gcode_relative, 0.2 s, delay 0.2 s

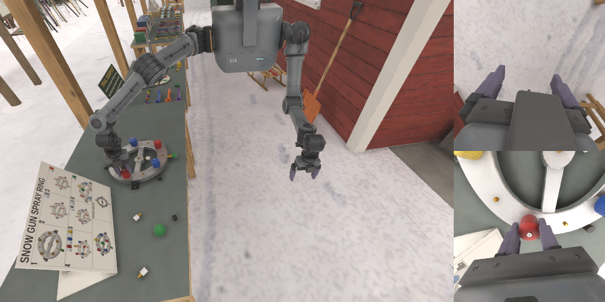R 439 -639 64, 0 0 -100, -30 95 0, 38. L 542 206 48, 0 0 -100, 0 -100 0, 94. Base. Camera 1157 -175 832, -73 4 -69, 8 100 -3

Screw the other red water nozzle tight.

T1 G91 G1 X0.0 Y0.0 Z0.0 A0.0 B0.0 C0.0 S54.2
